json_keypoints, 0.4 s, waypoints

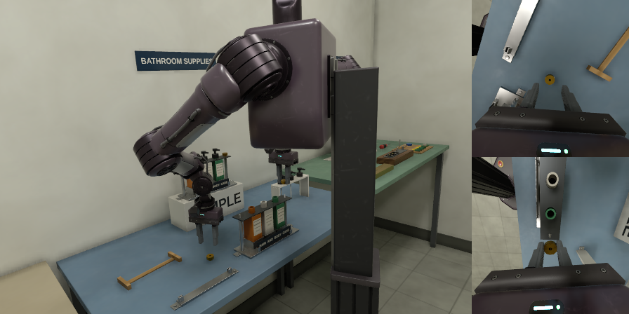R 178 -371 208, 0 0 -100, 96 -29 0, 24. L 370 -60 75, 0 0 -100, 100 5 1, 46. Base. Camera -142 786 589, 40 -89 -22, -91 -40 -7
{"right": {"points": [177.8, -371.0, 328.5, 156.8, -364.2, 208.5, 199.1, -376.9, 208.5]}, "left": {"points": [369.0, -60.6, 194.5, 402.3, -58.9, 74.7, 336.9, -61.9, 74.4]}, "base": [0.0, 0.0, 0.000]}

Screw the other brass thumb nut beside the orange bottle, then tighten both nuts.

{"right": {"points": [177.4, -370.2, 328.6, 159.8, -365.2, 208.6, 195.6, -375.9, 208.7]}, "left": {"points": [368.3, -61.2, 167.8, 401.7, -59.6, 48.0, 336.3, -62.5, 47.6]}, "base": [-0.1, 0.2, 0.000]}
